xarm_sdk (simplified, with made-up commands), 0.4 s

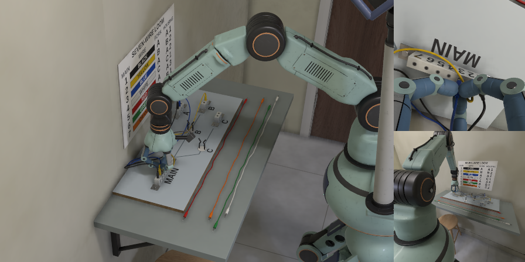R 548 177 53, 0 0 -100, 13 99 0, 3, tips 0 -10 132, 7 4 130, -8 5 132. Base. Camera -10 1444 1254, 26 -75 -61, -94 -34 2
arm.set_servo_cartesian([547.5, 177.4, 52.9, 179.9, 0.2, 172.5])
arm.set_gripper_position(16)
arm.move_thumb(0.0, -10.4, 131.7)
arm.move_index(7.4, 3.5, 129.8)
arm.move_middle(-7.8, 5.2, 132.3)
base.move(0.0, 0.0, 0.0)

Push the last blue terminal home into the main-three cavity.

arm.set_servo_cartesian([547.4, 177.0, 47.2, 180.1, -0.4, 172.5])
arm.set_gripper_position(41)
arm.move_thumb(0.0, 6.0, 119.6)
arm.move_index(-12.2, -7.1, 113.3)
arm.move_middle(13.1, -7.6, 112.6)
base.move(0.0, 0.1, 0.0)
